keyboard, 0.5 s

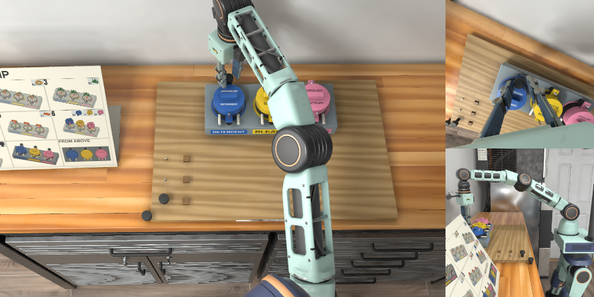R 27 1108 720, 0 100 -1, 78 0 63, 35. Base. Camera 1239, 1 91 42, 100 -1 0

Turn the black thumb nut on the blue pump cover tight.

> a1 r1 q58
